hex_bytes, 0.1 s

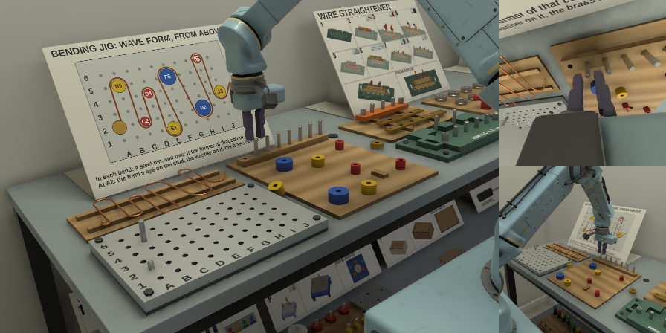R -15 299 937, 1 100 0, 80 0 60, 16. Camera 368, -2 37 93, 100 6 0

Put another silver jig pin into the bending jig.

7FC80C84D800800800C81
